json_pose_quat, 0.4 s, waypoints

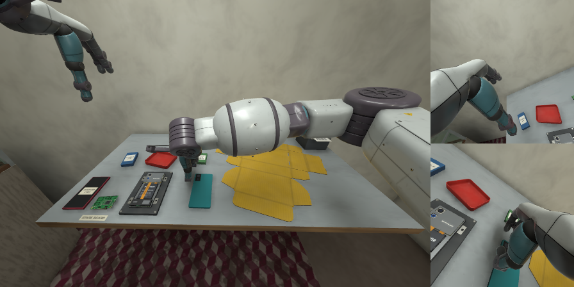R 718 23 839, -1 1 -100, 99 -16 -1, 28, tips 24 25 133, 25 91 135, 8 54 93. L 731 246 1190, 35 2 -94, -94 0 -35, 119, tips 22 14 152, 30 -130 154, 6 -130 154. Base. Camera 267 -13 1246, 84 -12 -52, -14 -99 0
{"right": {"position": [0.718, 0.023, 0.839], "rotation": [0.006, -0.761, -0.649, 0.003], "gripper": 0.028, "thumb": [0.024, 0.025, 0.133], "index": [0.025, 0.091, 0.135], "middle": [0.008, 0.054, 0.093]}, "left": {"position": [0.731, 0.246, 1.190], "rotation": [0.132, -0.696, 0.696, -0.116], "gripper": 0.119, "thumb": [0.022, 0.014, 0.152], "index": [0.030, -0.130, 0.154], "middle": [0.006, -0.130, 0.154]}, "base": [0.000, 0.000, 0.000]}

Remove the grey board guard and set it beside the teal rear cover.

{"right": {"position": [0.716, 0.134, 0.841], "rotation": [-0.008, -0.761, -0.648, -0.006], "gripper": 0.027, "index": [0.024, 0.092, 0.136]}, "left": {"position": [0.731, 0.247, 1.190]}}
